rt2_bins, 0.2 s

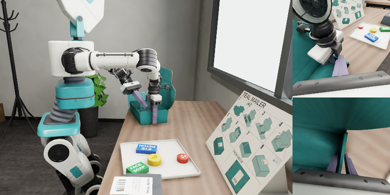R 462 -121 800, 0 0 -100, 0 -100 0, 26. L 413 -112 893, 43 -62 -66, -82 -58 1, 0. Base. Camera 57 -1207 1249, 30 92 -26, 95 -31 1

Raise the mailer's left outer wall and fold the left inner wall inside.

0 128 128 128 128 128 128 204 131 149 142 124 146 131 255 128 128 128
